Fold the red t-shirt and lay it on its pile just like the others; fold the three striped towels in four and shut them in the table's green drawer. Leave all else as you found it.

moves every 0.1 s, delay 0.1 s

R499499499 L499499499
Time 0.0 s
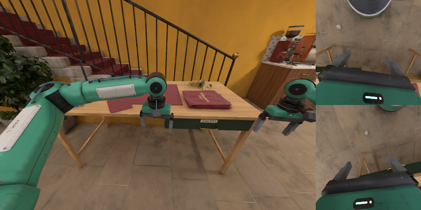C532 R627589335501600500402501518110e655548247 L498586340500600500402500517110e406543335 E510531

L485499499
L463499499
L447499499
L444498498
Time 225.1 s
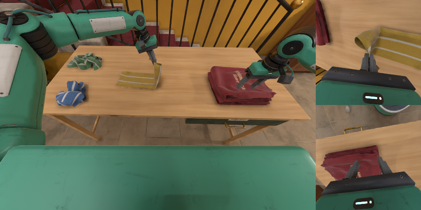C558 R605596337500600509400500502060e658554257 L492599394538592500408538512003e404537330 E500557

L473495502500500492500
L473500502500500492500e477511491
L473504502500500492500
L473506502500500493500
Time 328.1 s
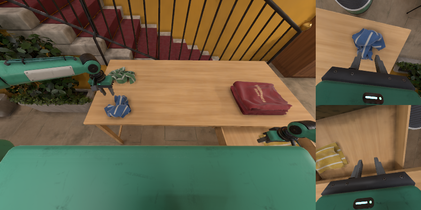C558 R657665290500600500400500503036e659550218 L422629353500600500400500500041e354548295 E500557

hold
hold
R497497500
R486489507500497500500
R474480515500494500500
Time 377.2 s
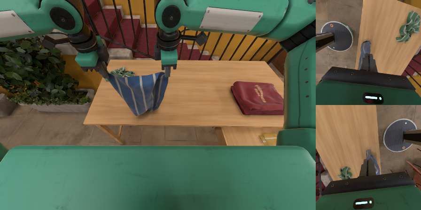C558 R510573333505599512501512401003e599528325 L447574333500599512500488599002e360523294 E500557

R521485488500500502500 L520485488
R521485487500500502500 L520485488e515484508
R521485487500500502500 L519485487
R520486488499500502500 L518486488
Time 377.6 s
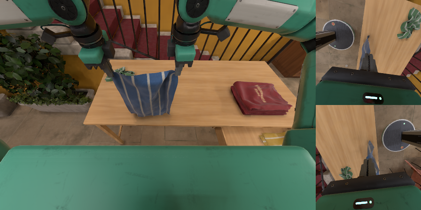C558 R519567328502599513500513401003e609527319 L456568328500599512500488599002e366516297 E500557

R512491492 L511492492
R504497497500499501500 L504497497
hold
hold
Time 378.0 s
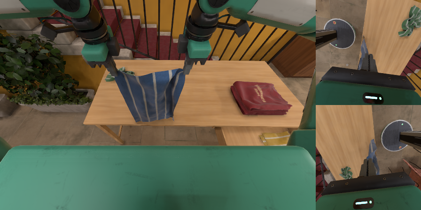C558 R524564325500599512500512401003e615527316 L460564325500599512500488599002e369512300 E500557

hold
hold
hold
hold
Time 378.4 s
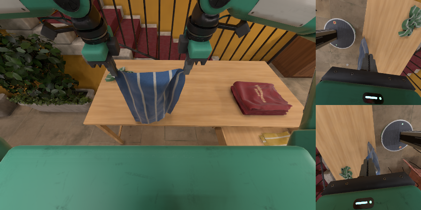C558 R524564325500599512500512401003e615527315 L461564325500599512500488599002e370512299 E500557

R500499499
hold
hold
hold
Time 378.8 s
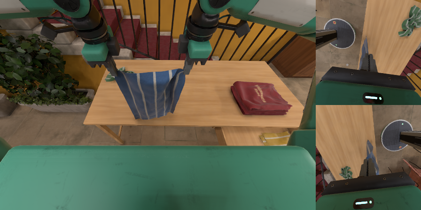C558 R524564325500599512500512401003e615527315 L461564325500599512500488599002e370512299 E500557

hold
hold
R500499498
hold
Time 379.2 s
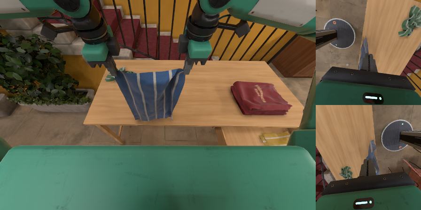C558 R524564325500599512500512401003e615527315 L461564325500599512500488599002e370512299 E500557

hold
hold
hold
hold
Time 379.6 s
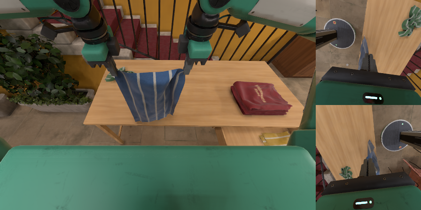C558 R524564325500599512500512401003e615527315 L461564325500599512500488599002e370512299 E500557

hold
hold
hold
hold
